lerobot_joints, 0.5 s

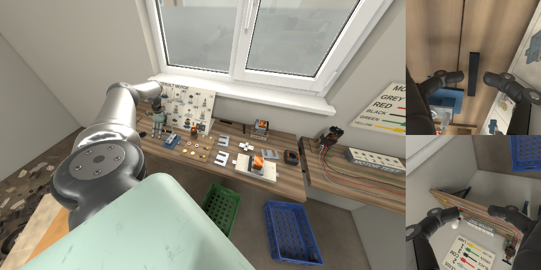R joints 91 83 -104 126 -59 -44 9, 515 -447 152, 58 -28 -76, -25 83 -50, 38, tips 0 -29 129, 23 102 129, 0 27 131, -23 101 131. L joints 81 71 -113 41 -66 21 -84, 399 754 31, 0 0 -100, 86 52 0, 25, tips 0 23 129, 23 -101 131, 0 -20 130, -23 -99 132. Torso joints 733. Base. Head 45 46. Camera 110 59 681, 49 50 -72, 71 -70 0
{"right_j1.pos": 90.6, "right_j2.pos": 82.5, "right_j3.pos": -104.1, "right_j4.pos": 125.9, "right_j5.pos": -59.4, "right_j6.pos": -44.4, "right_j7.pos": 8.8, "right_grip.pos": 30, "right_thumb_x.pos": 0.0, "right_thumb_y.pos": -28.5, "right_thumb_z.pos": 129.3, "right_index_x.pos": 23.0, "right_index_y.pos": 102.1, "right_index_z.pos": 129.0, "right_middle_x.pos": 0.0, "right_middle_y.pos": 27.1, "right_middle_z.pos": 130.6, "right_ring_x.pos": -23.0, "right_ring_y.pos": 101.2, "right_ring_z.pos": 130.5, "left_j1.pos": 80.9, "left_j2.pos": 71.0, "left_j3.pos": -113.0, "left_j4.pos": 40.9, "left_j5.pos": -65.6, "left_j6.pos": 21.0, "left_j7.pos": -83.7, "left_grip.pos": 20, "left_thumb_x.pos": 0.0, "left_thumb_y.pos": 22.6, "left_thumb_z.pos": 128.6, "left_index_x.pos": 23.0, "left_index_y.pos": -100.6, "left_index_z.pos": 131.0, "left_middle_x.pos": 0.0, "left_middle_y.pos": -20.1, "left_middle_z.pos": 130.0, "left_ring_x.pos": -23.0, "left_ring_y.pos": -99.3, "left_ring_z.pos": 132.1, "t1.pos": 733.1, "forward.pos": 0.0, "left.pos": 0.0, "turn_left.pos": 0.0, "pan.pos": 45.5, "tilt.pos": 45.7}

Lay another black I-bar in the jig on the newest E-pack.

{"right_j1.pos": 90.6, "right_j2.pos": 82.6, "right_j3.pos": -104.1, "right_j4.pos": 125.9, "right_j5.pos": -59.4, "right_j6.pos": -44.4, "right_j7.pos": 8.8, "right_grip.pos": 30, "right_thumb_x.pos": 0.0, "right_thumb_y.pos": -28.4, "right_thumb_z.pos": 129.4, "right_index_x.pos": 23.0, "right_index_y.pos": 101.9, "right_index_z.pos": 129.4, "right_middle_x.pos": 0.0, "right_middle_y.pos": 26.7, "right_middle_z.pos": 130.4, "right_ring_x.pos": -23.0, "right_ring_y.pos": 102.9, "right_ring_z.pos": 128.9, "left_j1.pos": 78.6, "left_j2.pos": 70.1, "left_j3.pos": -112.8, "left_j4.pos": 39.9, "left_j5.pos": -64.0, "left_j6.pos": 22.1, "left_j7.pos": -82.5, "left_grip.pos": 20, "left_thumb_x.pos": 0.0, "left_thumb_y.pos": 22.2, "left_thumb_z.pos": 128.7, "left_index_x.pos": 23.0, "left_index_y.pos": -103.4, "left_index_z.pos": 128.0, "left_middle_x.pos": 0.0, "left_middle_y.pos": -20.8, "left_middle_z.pos": 130.2, "left_ring_x.pos": -23.0, "left_ring_y.pos": -103.4, "left_ring_z.pos": 128.0, "t1.pos": 733.1, "forward.pos": 0.1, "left.pos": 0.0, "turn_left.pos": 0.0, "pan.pos": 45.4, "tilt.pos": 45.7}
